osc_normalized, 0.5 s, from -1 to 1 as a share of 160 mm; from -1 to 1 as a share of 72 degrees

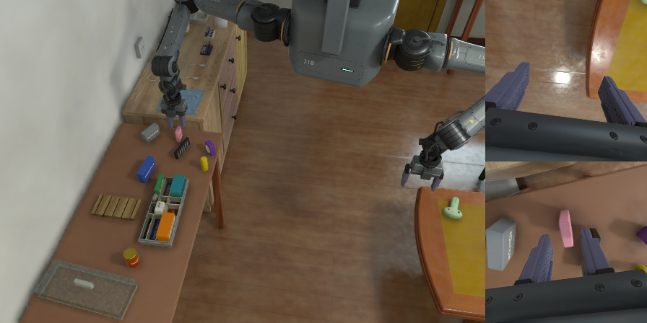R 226 -563 757, 0 0 -100, -20 98 0, 39. L 187 399 746, 0 0 -100, -14 99 0, 94. Base. Camera 1331 202 1974, -62 -26 -74, -37 93 -2

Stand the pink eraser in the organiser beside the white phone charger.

[0.006, 0.006, -0.139, 0.005, 0.000, -0.005, 0.76, 0.000, 0.000, 0.000, 0.000, 0.000, 0.000, -1.00, 0.000, 0.000, 0.000]
